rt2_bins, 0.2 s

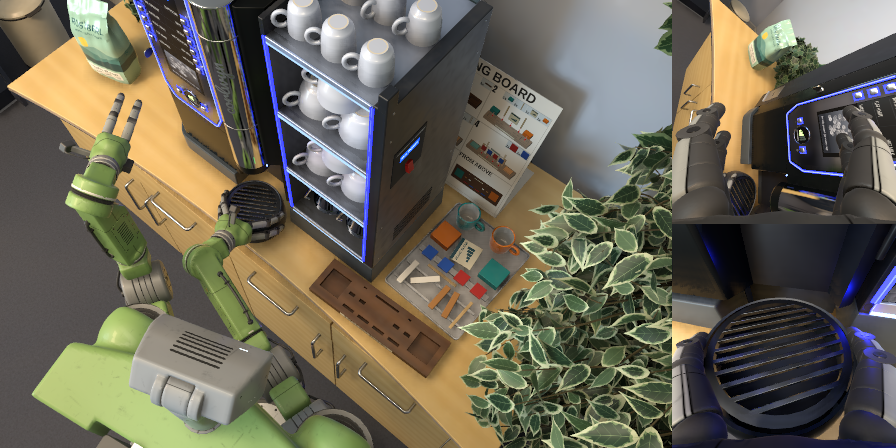R 551 301 46, 88 5 -47, 6 -100 1, 126, tips 19 -86 139, 18 74 145, -18 80 142, -18 -93 134. L 443 525 392, 74 50 -44, 60 -20 78, 126, tips 18 74 147, 18 -74 147, -18 -74 147, -18 74 147. Base. Camera -19 -275 1493, 39 23 -89, 47 -88 -2

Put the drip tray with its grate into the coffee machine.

0 138 130 128 128 128 115 0 128 128 128 128 128 128 128 128 128 128 128 128 128 128 128 128 128 128 0 128 128 128 128 128 128 128 128 128 128 128 128 128 128 128
